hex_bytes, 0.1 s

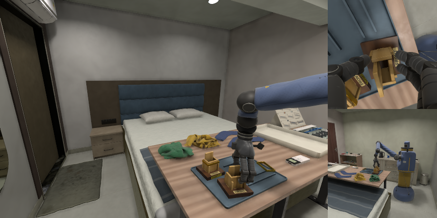R 360 438 545, -1 100 -5, -12 -5 -99, 53, tips 0 -36 177, 15 36 179, -15 42 178. Base. Head -32 13. Camera 524, 0 22 98, 100 0 0

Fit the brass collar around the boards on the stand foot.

8018027D4800800800A75800800800800800800800800800800800800800800
